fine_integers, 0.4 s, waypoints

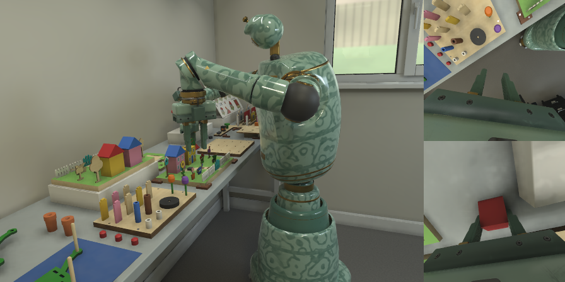R 444 -303 1, 1 0 -100, -53 -85 -1, 49. L 453 380 187, 0 0 -100, -97 -26 0, 34. Base. Camera 499 1231 420, -10 -96 -25, -99 12 -5
44415,-30348,126,-30128,8723,-106,4905,45315,38034,18723,-24867,19123,31,3379,0,0,0

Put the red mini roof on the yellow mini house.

44403,-30238,3262,-30109,8792,-113,3912,45311,38025,18731,-24865,19122,32,3379,0,-2,3
